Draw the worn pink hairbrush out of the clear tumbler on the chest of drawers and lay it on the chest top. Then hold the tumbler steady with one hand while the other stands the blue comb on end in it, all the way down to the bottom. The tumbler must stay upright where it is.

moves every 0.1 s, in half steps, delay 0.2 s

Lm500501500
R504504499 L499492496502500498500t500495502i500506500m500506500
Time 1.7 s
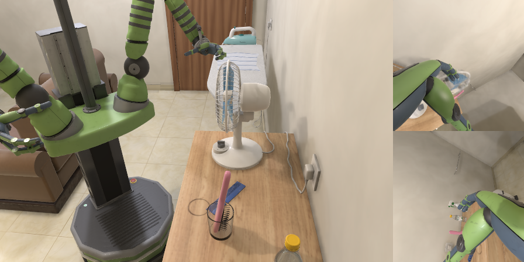C533 R390597416599495510511527404118t515472641i523610644m506610644e291536497 L498603546458496409409503542118t515527641i523390644m506390644e443534610

R515510496500498500500 L497482488502502496500t500489502i500512500m500512500
R534524488498494498500 L497462471507506493500t500489502i500512500m500512500
R553540482498488498500 L496440453512508487500t500492503i500512500m500512500
R576558473499484496500 L494416433518512482500t500490500i500512500m500512500
R595572467499480496500 L494396417523514477500i500512500m500512500
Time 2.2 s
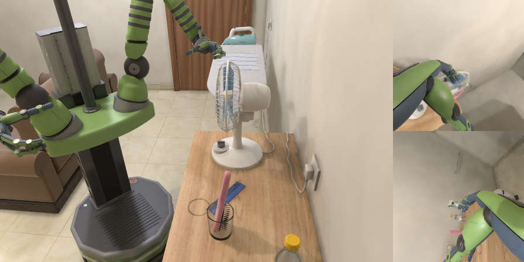C533 R392598416599494510512527404118t515472641i523610644m506610644e293536494 L498601545457498410410504542102t515518643i523401644m506401644e441533610

R607580465497478496500 L492384404525516475500t500495498i500505500m500505500
R613584463497478496500 L492376400525516473500t500495500i500505500m500505500
R614586462497478496500 L493384396525512475500t500493499
R616586462497478496500 L497400393525508477500t500498501m500502500
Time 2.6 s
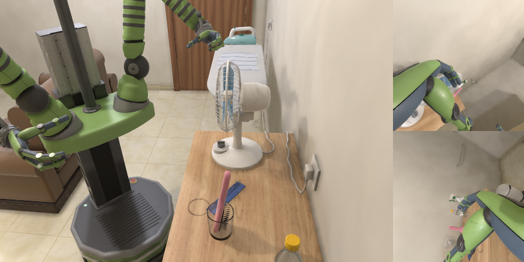C533 R405607411598493520521525406118t515472641i523610644m506610644e311537477 L497588533451512414414508550081t515510646i523414644m506414644e428531611

R616586462497478496500 L504428386525498481500t500488503i499511499m500506499e489498491
R615586464497478496500 L513460381522488487500t500501498i501500500m500501500e504496484
R615586464494478499500 L522490374519476490500t500500498i500498500
R615584464490478503500 L526516370519468494500t500494501i500505499m500503499
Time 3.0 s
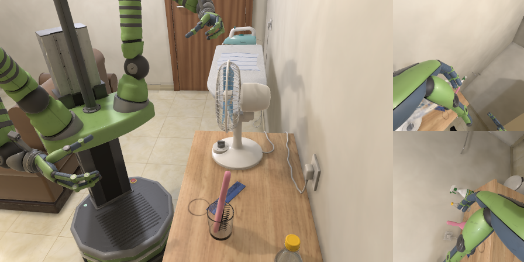C533 R423621406594491532534523409118t515472641i523610644m506610644e331547459 L497573517449530420418511556071t515504647i523419644m506417644e423531611

R615582464483480508500e604588444 L530530367519462494500t500498500i500498500m500498500
R615580466478480513500e600586456 L533538365519460496500
R615578466474480517500e599584468 L533542363519458496500
R615576466471480521500 L533544363519458496500
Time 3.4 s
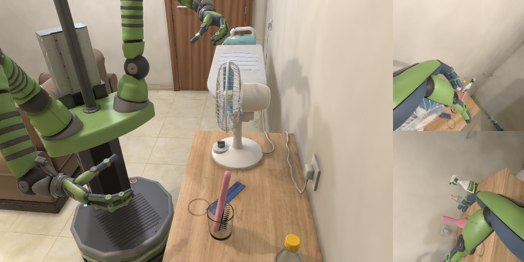C533 R443636400589495546546518413118t515472641i523610644m506610644e352564445 L502575494464543417411509544065t515500646i523421643m506419643e429531608

R615576464469480520500 L535542361519458496500
R617576464469480522500 L533544361519458496500
R617576464467480522500 L531546363519460496500
R617576464467482522500 L522552366518462498500
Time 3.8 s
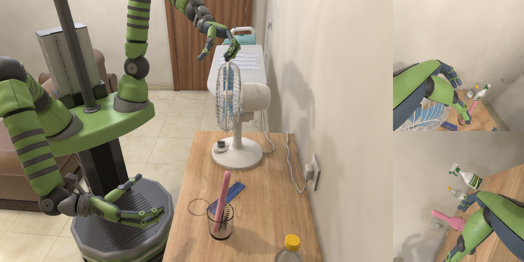C533 R461649395583511555554510417118t515472641i523610644m506610644e366577441 L509582472483551416403508524070t515502645i523417644m506416644e446533602

R611572467469482520500 L510562372516464498500
R602566472472484519500 L496576381514466498500
R581554478478486515500 L482590387512470497500
R560538483483490510500 L471600394510474497500
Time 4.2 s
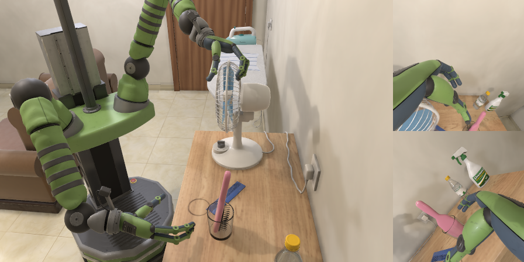C533 R476661390575528560562504421118t515472641i523610644m506610644e376590440 L514589454498559419401507508070t515502645i523417644m506416644e464539592

R537524490489494507500 L462606399510476497500
L460608400508476497500
L458610402508476497500
L458612400508476499500
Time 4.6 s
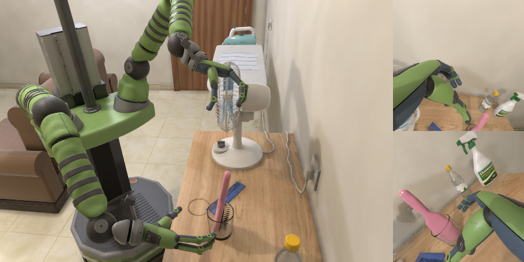C533 R487669387568539562567501426118t515472641i523610644m506610644e384604440 L512604437510564424401508493070t515502645i523417644m506416644e478549571

L461606407508478499500e508588350
L464598415508480499500
L470578432506484499500
L476558449504488499500
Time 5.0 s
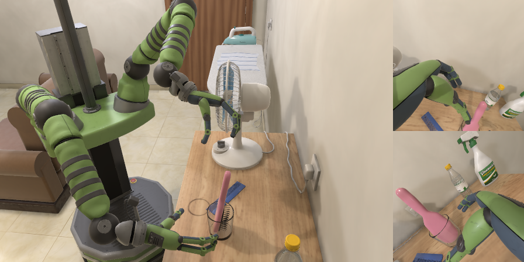C533 R488670387568541561567500426118t515472641i523610644m506610644e385605440 L506621421520567429402509481070t515502645i523417644m506416644e482561548

L484536468
hold
hold
hold
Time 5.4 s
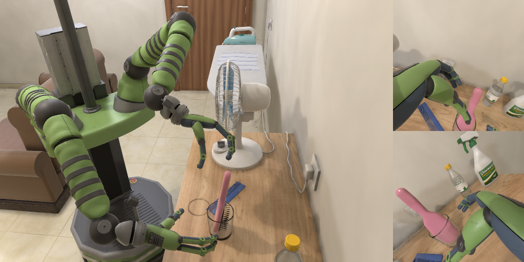C533 R488670387568541561567500426118t515472641i523610644m506610644e385605440 L503632412525569432404510474070t515502645i523417644m506416644e480570533

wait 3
L500496504
R498496504
hold
hold
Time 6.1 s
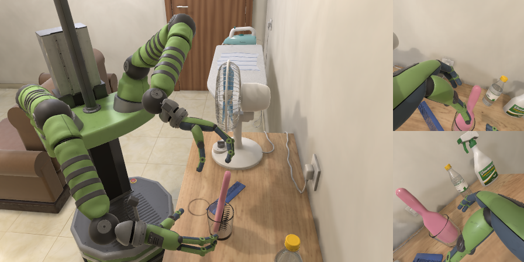C533 R488670387568541561567500426118t515472641i523610644m506610644e385605440 L502633411526569433404510474070t515502645i523417644m506416644e480571532

hold
R500498502 Li500501500
R505502507 L500502498t500495501i500505500m500505500
R513506510 L503508490500502500500
R526516519500502500500 L507518479498504500500t500495501i500504500m500505500
R537524527 L510528469498508500500t500496501i500503500m500501500
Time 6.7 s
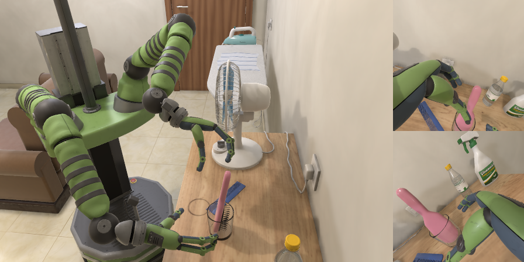C533 R488670387568541561567500426118t515472641i523610644m506610644e385604440 L502633411526569433404510474068t515501645i523418644m506417644e480571532

R546530536 L513536461498508500500t500486502i499510498m500504499
R551532541 L515540458498508500500t500498501i500502500m500501500
R551532543 L515542458498506500500t500503499i500498500
R549530542 L513540459498506500500
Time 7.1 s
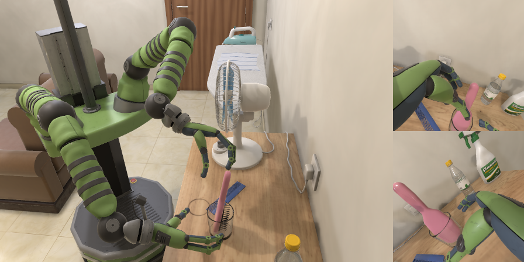C533 R493673390568541561566500425118t515472641i523610644m506610644e387607441 L504637407524569431403510477054t515493646i523425643m506422643e481574530

R544524540 L510536465
R538520535 L508528469
R529514528 L507520477
R518512520 L504514484
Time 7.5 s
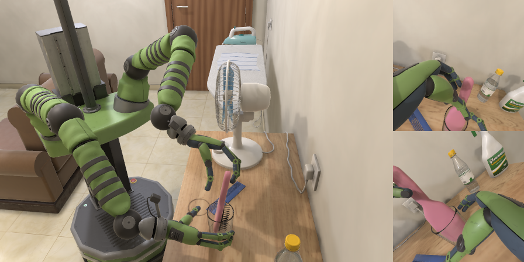C533 R501678396568541561566500425118t515472641i523610644m506610644e391611444 L506644400521569430403510480058t515496646i523423643m506423644e481580525

R508506513
L500502498
hold
hold
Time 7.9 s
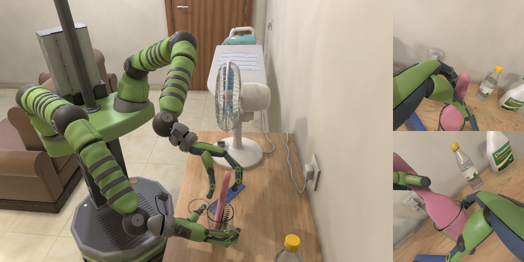C533 R505681400568541561566500425118t515472641i523610644m506610644e393613445 L507647397521568430403510480058t515496646i523423643m506423644e481583522

hold
Rt500504502i500495500m500495500 Lt500495500i500504500m500505500
hold
Ri500495500m500495500 Lt500495500i500504500m500505500
Rt500505501i500495500m500495500 Lt500495500i500504500m500505500
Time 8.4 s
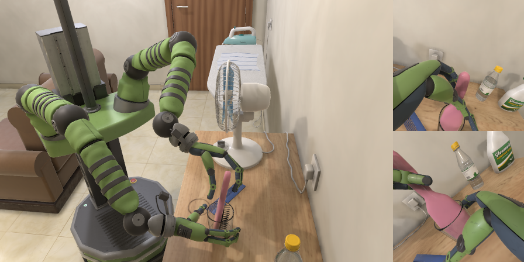C533 R505681400568541561566500425118t515475642i523607644m506608644e394613445 L507647397521568430403510480052t515493646i523425643m506425644e481584522

Rt500506501i500495500m500495500 Lt500495500i500504500m500505500
Rt500506500i500495500m500495500 Lt500495500i500504500m500505500
Rt500504500i500495500m500495500 Lt499495500i500504500m500505500
Rt500503500i500495500m500495500 Lt499495500i500504500m500505500
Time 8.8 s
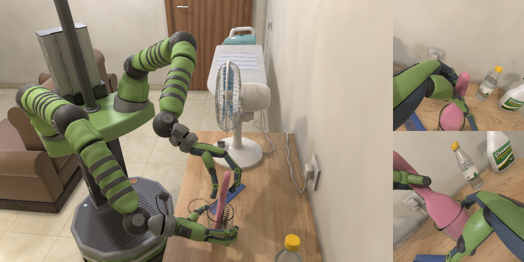C533 R505681400568541561566500425105t515481643i523601644m506602644e394613445 L507647397521568430403510480039t515485646i523430643m506432644e481584522

Rt499503502i500495500m500495500 Lt500495500i500504500m500505500
Rt500504500i500495500m500495500 Lt500495500i500504500m500505500
Rt500502500i500495500m500495500 Lt500495500i500504500m500505500
Rt500502499i500495500m500495500 Lt500495500i500504500m500505500
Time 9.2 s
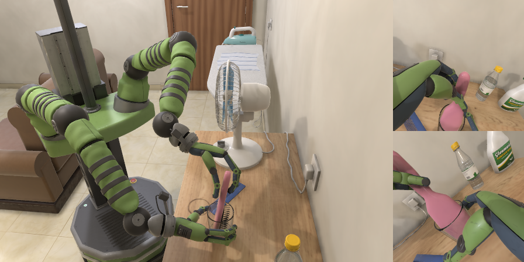C533 R505681400568541561566500425095t515485644i523595644m506595644e394613445 L507647397521568430403510480027t515479647i523435643m506438644e481584522

Rt500503499i500495500m500501500 Lt500495500i500504501m501500500
Ri500495500m500502500 Lt500501500i500504501m500499500
Rt500506499i500501500m500502500 Li500505500
Rt500502502i500498500m500498500 Lt501500500i500501499m500501499
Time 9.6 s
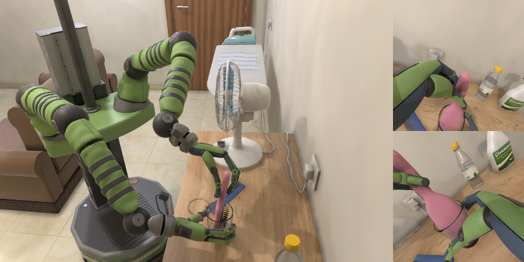C533 R505681400568541561566500425089t515487643i523590644m506593644e394613445 L507647397521568430403510480019t515475647i523440644m506440644e481584522

Rt501507504i499492500m500496500 Lt501492500i499503498m500503499
Rt501512504i499487499m500494499 Lt501485500i499506498m500505499
Rt501513503i499487499m500494499 Lt501482499i499509497m500506498
Rt500512502 Li499510496
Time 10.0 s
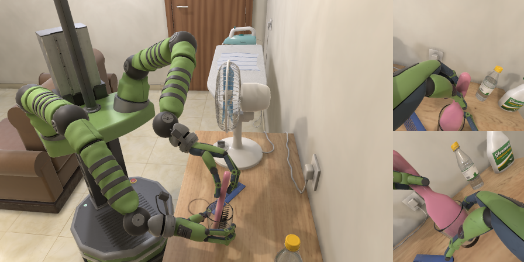C533 R505681400568541561566500425083t515491645i523589644m506591644e394613445 L507647397521568430403510480017t515473647i523442644m506441644e481584522

R500498502 Li498511496m500507497
Lt500486499
L498494502
L500488502
L500474502
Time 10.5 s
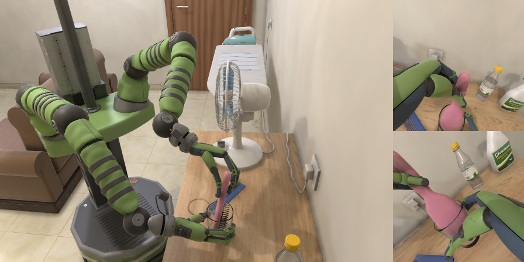C533 R505681400568541561566500425083t515491644i523589644m506591643e394613445 L507647397521568430403510480015t515471647i523442644m507441644e481584522

L502458502
L502440502
L504428502e497482510
L506418503
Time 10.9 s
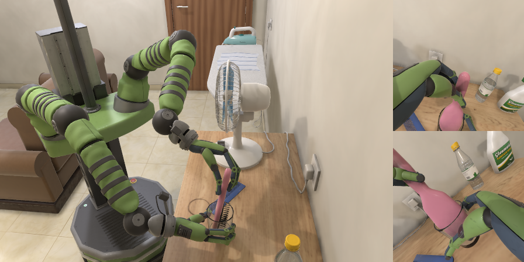C533 R505681400568541561566500425083t515491644i523589644m506591643e394613445 L508643397521568430403510480015t514471646i523442644m507441644e480583522

L506416503
L508416503
L504422502t503486500m499508497
L502436502
